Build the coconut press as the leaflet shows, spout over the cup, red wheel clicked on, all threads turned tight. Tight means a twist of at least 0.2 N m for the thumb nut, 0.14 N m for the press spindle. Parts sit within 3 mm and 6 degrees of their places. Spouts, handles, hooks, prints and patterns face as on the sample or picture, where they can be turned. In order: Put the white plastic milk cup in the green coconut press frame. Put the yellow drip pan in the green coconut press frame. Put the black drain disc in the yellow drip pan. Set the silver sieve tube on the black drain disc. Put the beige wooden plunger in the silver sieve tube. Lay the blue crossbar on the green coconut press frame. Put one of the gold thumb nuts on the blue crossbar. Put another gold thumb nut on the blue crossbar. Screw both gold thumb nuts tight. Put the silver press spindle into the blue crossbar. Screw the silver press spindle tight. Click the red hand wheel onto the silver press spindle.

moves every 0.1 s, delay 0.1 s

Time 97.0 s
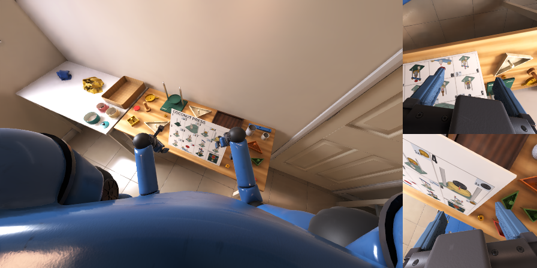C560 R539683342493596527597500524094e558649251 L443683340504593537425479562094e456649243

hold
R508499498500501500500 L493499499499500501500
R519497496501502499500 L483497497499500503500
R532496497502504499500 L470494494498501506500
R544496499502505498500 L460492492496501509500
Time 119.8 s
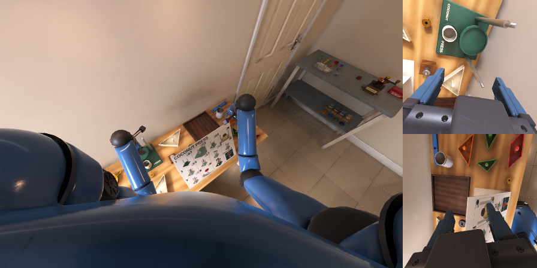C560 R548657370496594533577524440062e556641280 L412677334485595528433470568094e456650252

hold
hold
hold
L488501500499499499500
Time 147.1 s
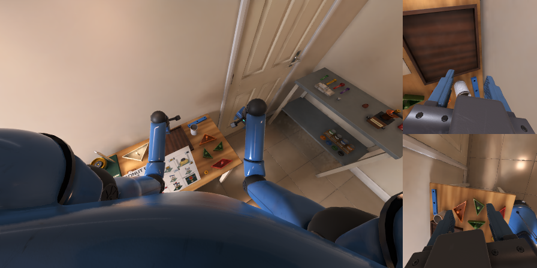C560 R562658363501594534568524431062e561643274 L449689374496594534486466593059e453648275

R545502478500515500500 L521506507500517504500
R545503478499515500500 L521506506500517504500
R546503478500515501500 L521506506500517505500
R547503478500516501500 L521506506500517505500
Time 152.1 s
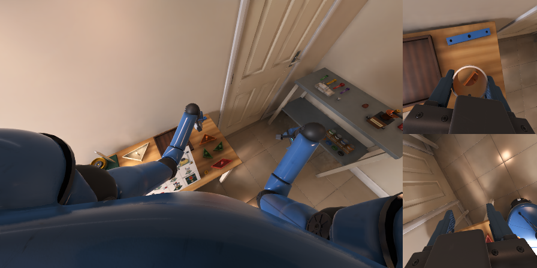C560 R621662337519594530517527405062e573647261 L497686387508593536599488509059e466642292

L514456487502512501500
L514458487502510500500
L512466490501508500500
L509475494500505499500
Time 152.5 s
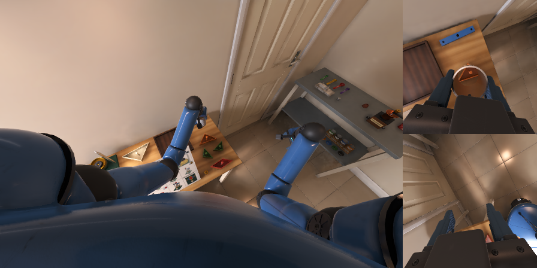C560 R621662337519594530517527405062e573647261 L503667382513592536599489492059e467642291

L505486497500502499500
hold
hold
hold
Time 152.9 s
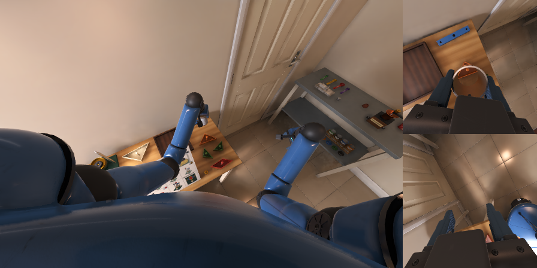C560 R621662337519594530517527405062e573647261 L505663380515592536599488489059e468641292

hold
B500500504
B501500513
B502501525
B502501535
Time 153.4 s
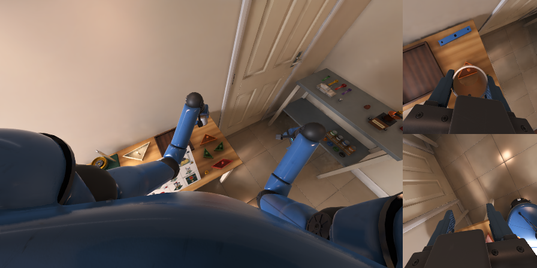C560 R621662337519594530517527405062e572647261 L505663381515592536599488489059e468641293

B502501543
B503501551
B504502559
B504502566
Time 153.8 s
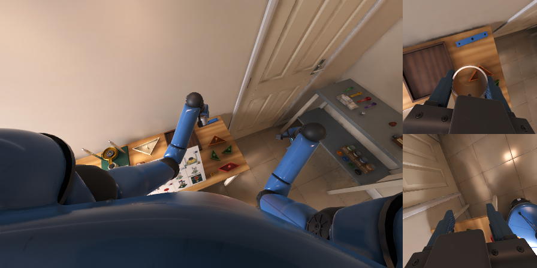C560 R621662337519594530517527405062e573647261 L505663380515592536599488489059e468641292

B504502570
B504502574
B504502576
B505502577
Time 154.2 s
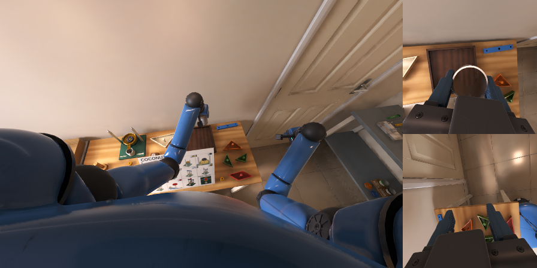C560 R621662337519594530517527405062e572647261 L505663381515592536599488489059e468641292

B505502577
B504503574
B504503571
B504502567
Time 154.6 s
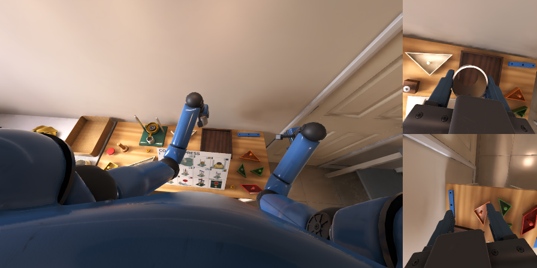C560 R621662337519594530517527405062e573647260 L505663380515592536599488489059e468641292

B503501561
B503501553
B503501545
B502501536
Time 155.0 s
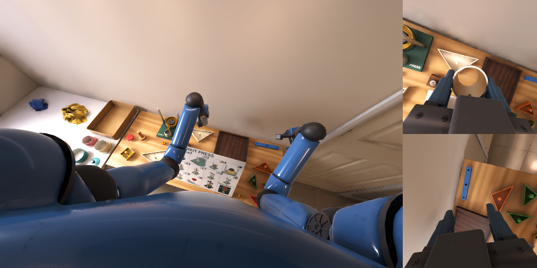C560 R621662337519594530517526405062e573647260 L505663380515592536599488489059e469641292

B501501527
B501500516
B501500506
hold
